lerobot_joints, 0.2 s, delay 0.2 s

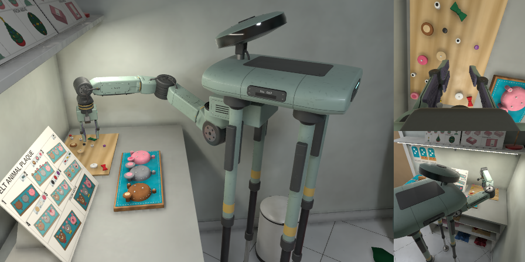R joints 20 107 -88 79 -82 97 -79, 795 188 103, 11 -10 -99, -66 -75 0, 44. Torso joints 602. Base. Camera -307 1060 752, 47 -77 -43, -85 -52 1
{"j1.pos": 19.7, "j2.pos": 106.5, "j3.pos": -87.7, "j4.pos": 79.0, "j5.pos": -82.2, "j6.pos": 97.0, "j7.pos": -79.4, "grip.pos": 37, "t1.pos": 602.0, "forward.pos": 0.0, "left.pos": 0.0, "turn_left.pos": 0.0}

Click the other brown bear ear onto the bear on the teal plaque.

{"j1.pos": 6.9, "j2.pos": 104.0, "j3.pos": -93.6, "j4.pos": 52.1, "j5.pos": -89.5, "j6.pos": 93.8, "j7.pos": -99.5, "grip.pos": 37, "t1.pos": 602.0, "forward.pos": 0.0, "left.pos": 0.1, "turn_left.pos": 0.0}
